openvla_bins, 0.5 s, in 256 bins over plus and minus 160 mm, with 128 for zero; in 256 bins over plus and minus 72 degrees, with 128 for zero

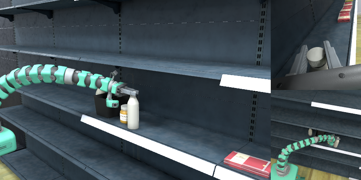R -1 16 1457, 92 27 -29, -34 20 -92, 32. Camera 541, 0 -98 -22

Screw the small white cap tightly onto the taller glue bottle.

127 129 128 129 138 130 52
